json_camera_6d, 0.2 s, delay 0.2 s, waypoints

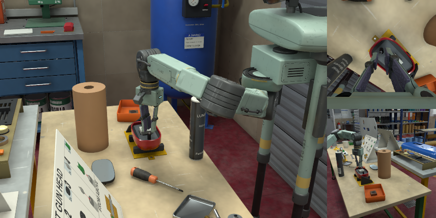R -48 61 1332, -1 92 39, -86 -21 47, 17. Base. Camera 690, 1 -92 -39
{"arm": {"position": [-0.048, 0.061, 1.332], "rotation": [-0.513, 0.335, -0.790, -0.858, -0.207, 0.470], "gripper": 0.017}, "base": [0.000, 0.000, 0.000]}

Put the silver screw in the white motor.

{"arm": {"position": [-0.049, 0.064, 1.333], "rotation": [-0.514, 0.335, -0.790, -0.858, -0.207, 0.470], "gripper": 0.017}, "base": [0.000, 0.000, 0.000]}
